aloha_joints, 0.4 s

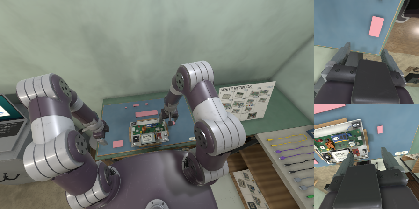R joints -8 16 43 103 1 17 8, 372 -144 141, 0 0 -100, 0 -100 0, 85. L joints 15 23 35 114 1 8 -106, 339 264 125, 0 0 -100, -100 1 0, 94. Torso joints 828. Base. Camera 14 -11 853, 57 -9 -81, -16 -99 0
[0.263, 0.395, 0.618, 1.986, 0.010, 0.140, -1.852, 1.00, -0.141, 0.288, 0.757, 1.793, 0.014, 0.303, 0.132, 0.90, 0.828, 0.000, 0.000, 0.000]

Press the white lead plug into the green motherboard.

[0.262, 0.396, 0.618, 1.985, 0.005, 0.140, -1.846, 1.00, -0.108, 0.237, 0.731, 1.822, -0.004, 0.352, 0.114, 1.00, 0.828, 0.000, 0.000, 0.000]
